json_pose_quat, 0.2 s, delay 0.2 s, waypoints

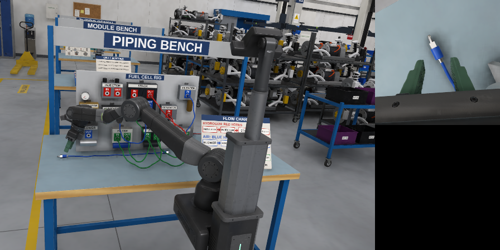R 669 567 58, 13 34 -93, 93 -37 0, 38. Base. Camera -1044 588 753, 89 -35 -30, -34 -94 11
{"arm": {"position": [0.669, 0.567, 0.058], "rotation": [0.103, -0.813, -0.552, -0.153], "gripper": 0.038}, "base": [0.000, 0.000, 0.000]}

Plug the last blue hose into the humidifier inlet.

{"arm": {"position": [0.670, 0.569, 0.051], "rotation": [0.104, -0.814, -0.551, -0.154]}, "base": [0.000, 0.000, -0.001]}
